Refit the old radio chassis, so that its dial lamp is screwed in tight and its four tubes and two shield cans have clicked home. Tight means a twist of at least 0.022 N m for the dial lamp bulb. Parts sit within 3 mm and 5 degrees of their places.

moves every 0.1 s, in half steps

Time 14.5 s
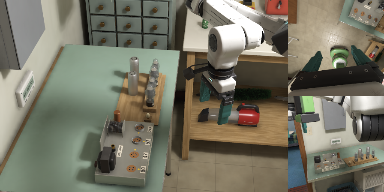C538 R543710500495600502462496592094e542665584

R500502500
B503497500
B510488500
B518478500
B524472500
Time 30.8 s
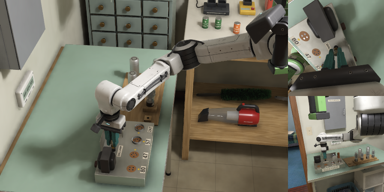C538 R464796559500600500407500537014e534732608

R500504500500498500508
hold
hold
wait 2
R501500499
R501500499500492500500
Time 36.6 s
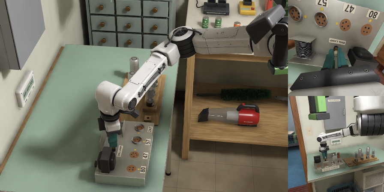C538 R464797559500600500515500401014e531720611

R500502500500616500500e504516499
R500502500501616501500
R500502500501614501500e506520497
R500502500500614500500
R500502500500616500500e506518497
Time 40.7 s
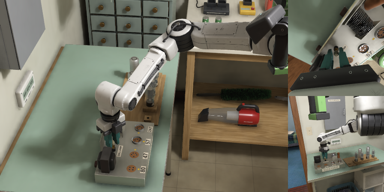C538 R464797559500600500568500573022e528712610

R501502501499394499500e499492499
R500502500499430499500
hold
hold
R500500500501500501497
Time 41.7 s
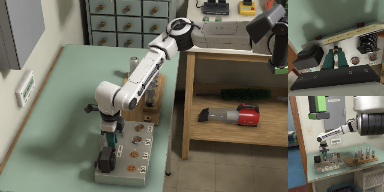C538 R464797559500600500523500597016e528711610

R500502500499500499497
hold
R500500500500500500497
hold
R500500500500508500500
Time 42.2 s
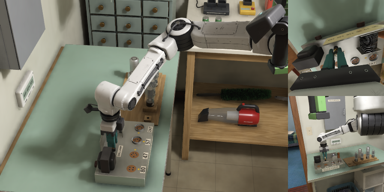C538 R464797559500600500523500597014e528711610

R500500500500546500500
R501500499500586500500e503506503
R501500499501610501500
R501500499501614501500e503506503
R500500500500616500500
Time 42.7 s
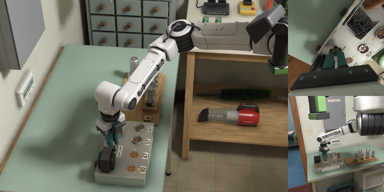C538 R464797559500600500581500558014e528713610

R500500500500616500500e504510502
R500500500500616500500
R500500500500614500500e501506501
R500500500500614500500
R500500500501616501500
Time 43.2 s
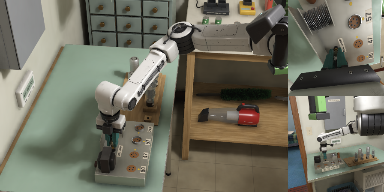C538 R464797559500600500592500461014e529716611

R500500500501616501500e504512502
R499500499500616500500
R499500499500614500500e504512499
R499500499500614500500
R500500500501616501500e506516500
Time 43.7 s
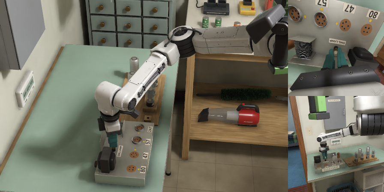C538 R464797559501600500514500401014e530720610

R500500500500616503500
R500500500500616503500e504516502
R500500500500616500500
R500500500500614500500
R500500500500614500500e506518497
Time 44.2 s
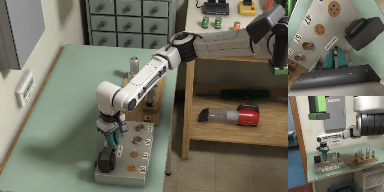C538 R464797559500600500423500437014e532725610

R500500500500616500500
R500500500500616500500
R500500500501616501500e507522496
R500500500501608501500
R500500500500568500500
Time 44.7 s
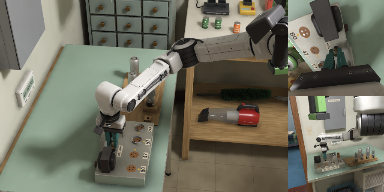C538 R464797559500600500403500524014e534731609

R500500500500528500500
hold
hold
R500500500500498500508
hold
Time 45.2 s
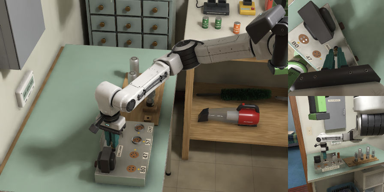C538 R464797559500600500410500543014e534732608

hold
hold
hold
hold
R503502500500492500500
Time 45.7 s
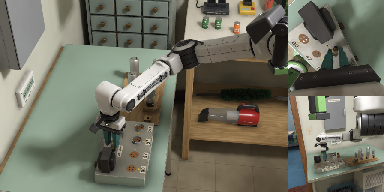C538 R464797559500600500410500543022e534732608

R503502500499454501500e497490506
R500502500499414501500
R499500501500390500500e491472505
R500502500500386500500
R501500501500384500500e491474505
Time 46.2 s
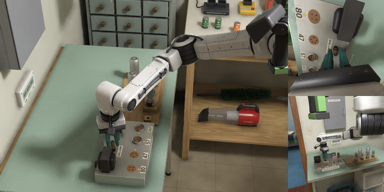C538 R464797559499600500404500473022e533727610

R503502500499384499500
R500500500500386500500e491476503
R500502500500386500500
R500500500500384500500e492478500
R500502500500384500500
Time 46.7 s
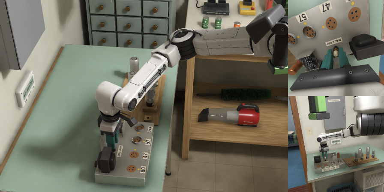C538 R464797559500600500483500401022e531722611

R500500500500384500500e494482500
R501502499500384500500
R500500500500384500500e493480498
R500502500500386500500
R500500500500386500500e493482498
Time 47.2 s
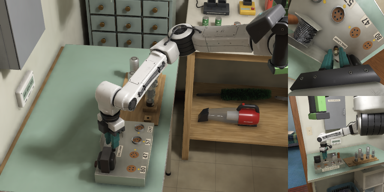C538 R464797559500600500575500434022e530717611

R503502500500384500500
R500500500500384500500e496484498
R500500500500384500500
R500502500500384500500
R501502501500386500500e496488498
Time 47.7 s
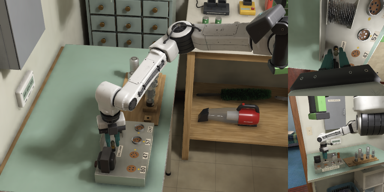C538 R464797559500600500595500531022e529715610

R500500500500386500500
R500500500500384500500e494484497
R501502501500384500500
R500500500500392500500
R500500500500430500500
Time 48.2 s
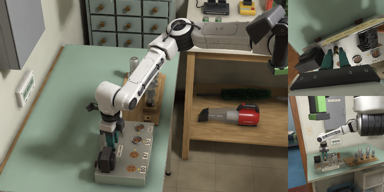C538 R464797559500600500534500594022e528712610

R500502500500472500500
hold
R500500500500500500497
hold
hold
hold
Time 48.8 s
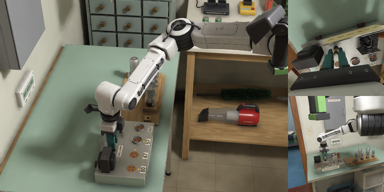C538 R464797559500600500522500598019e528712610

R500502500500502500497
hold
R500502500500500500497
hold
R500500500500506500497e499494499
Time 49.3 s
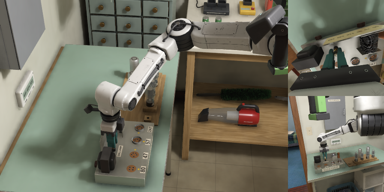C538 R464797559500600500523500597014e528712610

R500500500500544500500e500496500
R500500500500582500500
R500500500500604500500e503506503
R500500500500608500500
R500500500501610501500
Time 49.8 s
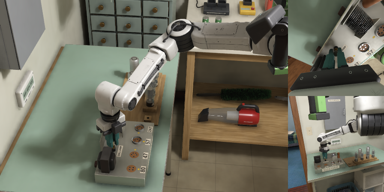C538 R464797559500600500584500554014e528713610

R500500500500610500500e501506501
R500500500500610500500
R500500500500608500500
R500500500500608500500e503512500
R500500500500610500500
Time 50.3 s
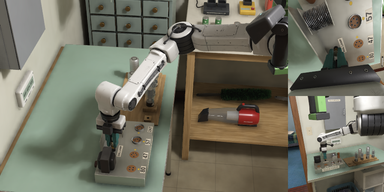C538 R464797559500600500592500461014e529716611

R500500500500610500500
R500500500500608500500e503512500
R500500500500608500500
R500500500500610500500e501512499
R500500500500610500500
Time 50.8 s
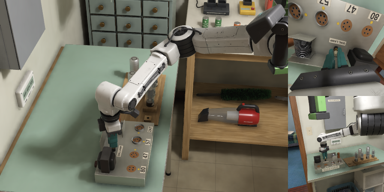C538 R464797559500600500529500404014e530719611

R500500500501608501500e503512500
R500500500501608501500
R500500500500610500500
R500500500500610500500e506518497
R500500500500610500500
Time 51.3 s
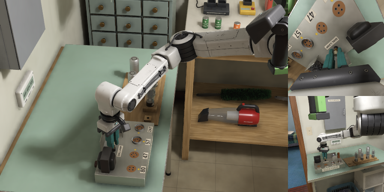C538 R464797559500600500430501429014e531724610

R500500500500608500500e506518497
R500500500500606500500
R500500500501600501500e506518497
R500500500501590501500
R500500500500576500500e504510499
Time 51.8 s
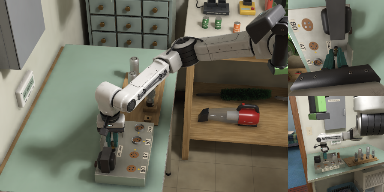C538 R464797559500600500400500508014e533729609

R500500500500564500500
R501500499501552501500
R500500497500540503500
R500500500499524501500
R500500500
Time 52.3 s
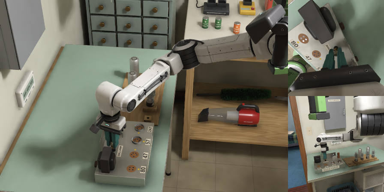C538 R464797559500600500410500543014e534732609

hold
hold
R500500500500500500512
hold
hold
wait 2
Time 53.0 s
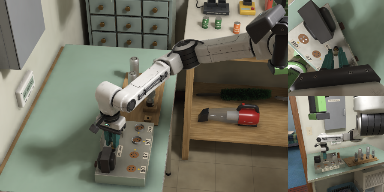C538 R464797559500600500410500543024e534732609

R501502499
hold
hold
R500488500500496500500
R500462500500492500500e493474510
R504436513500486500500e497462525
